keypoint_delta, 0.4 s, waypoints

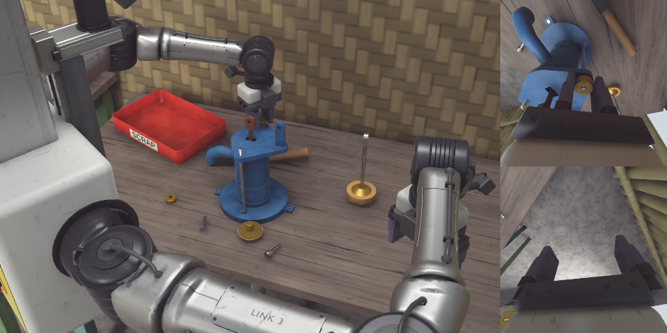R 243 726 700, 0 100 0, 61 0 -80, 94. L -10 866 1295, 0 100 0, 84 0 54, 29. Base. Camera 1083, -3 62 79, 100 4 0

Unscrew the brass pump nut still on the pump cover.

R500500500 L500500500482500533518500467 B500500500
